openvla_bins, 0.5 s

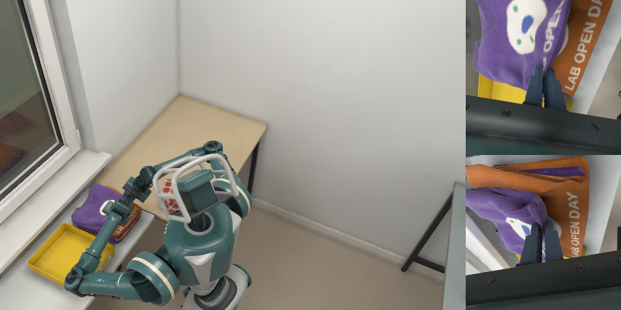R -466 207 1892, -56 59 58, 78 61 13, 6. L -511 271 1822, -38 31 87, 78 62 12, 5. Base. Camera 1649, 7 -71 -70

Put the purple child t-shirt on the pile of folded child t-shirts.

139 146 137 128 128 128 14 139 146 138 128 128 128 0 128 128 128
